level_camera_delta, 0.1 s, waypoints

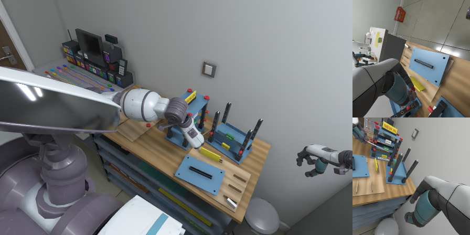R 598 685 455, -1 100 1, -20 -1 98, 16, tips 22 32 153, 23 84 155, 9 54 92. L 128 717 620, 19 80 57, -66 -32 68, 0, tips 22 -44 153, 25 -73 154, 9 -56 79. Base. Camera 890, 3 67 74, 100 -5 0

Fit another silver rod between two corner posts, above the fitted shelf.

R500499500500500500499t500500500i500501500m500500500 L507508504499500499499t503481494i503517494m500501500 B499500500
